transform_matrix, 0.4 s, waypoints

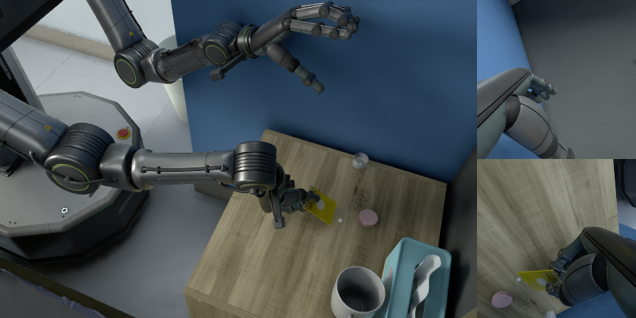R 846 -35 52, 68 56 -48, -56 -3 -83, 0, tips 18 43 148, 28 60 149, 8 60 149, -12 49 70, -26 48 64. L 816 65 350, 97 -16 -20, -21 0 -98, 114, tips 18 13 147, 25 -124 148, 5 -125 149, -15 -125 145, -33 -123 122. Camera 898 -552 842, -24 56 -79, 92 38 0
right matrix: 0.476 -0.563 0.676 0.846 -0.827 -0.027 0.561 -0.035 -0.298 -0.826 -0.478 0.052; gripper: 0.000; thumb: 0.018 0.043 0.148; index: 0.028 0.060 0.149; middle: 0.008 0.060 0.149; ring: -0.012 0.049 0.070; little: -0.026 0.048 0.064
left matrix: -0.159 -0.205 0.966 0.816 -0.987 -0.003 -0.163 0.065 0.036 -0.979 -0.202 0.350; gripper: 0.114; thumb: 0.018 0.013 0.147; index: 0.025 -0.124 0.148; middle: 0.005 -0.125 0.149; ring: -0.015 -0.125 0.145; little: -0.033 -0.123 0.122

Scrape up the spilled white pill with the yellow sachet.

right matrix: 0.445 -0.553 0.704 0.883 -0.855 -0.029 0.518 -0.030 -0.267 -0.832 -0.486 0.038; thumb: 0.019 0.049 0.147; index: 0.027 0.058 0.148; middle: 0.007 0.057 0.147; ring: -0.012 0.049 0.071; little: -0.025 0.048 0.064
left middle: 0.005 -0.124 0.149
